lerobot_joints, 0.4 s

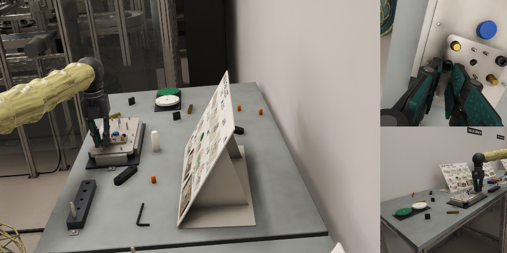R joints 115 78 63 126 -87 -85 -15, 559 -397 72, 0 1 -100, 89 -46 0, 16. Torso joints 612. Base. Camera 227 -1653 672, 42 80 -42, 86 -50 -8
{"j1.pos": 114.8, "j2.pos": 77.9, "j3.pos": 63.1, "j4.pos": 126.2, "j5.pos": -87.3, "j6.pos": -84.5, "j7.pos": -15.3, "grip.pos": 14, "t1.pos": 612.3, "forward.pos": 0.0, "left.pos": 0.0, "turn_left.pos": 0.0}

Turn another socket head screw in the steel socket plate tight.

{"j1.pos": 113.2, "j2.pos": 77.9, "j3.pos": 64.7, "j4.pos": 127.9, "j5.pos": -88.0, "j6.pos": -84.7, "j7.pos": 31.9, "grip.pos": 0, "t1.pos": 613.9, "forward.pos": 0.0, "left.pos": 0.0, "turn_left.pos": 0.0}
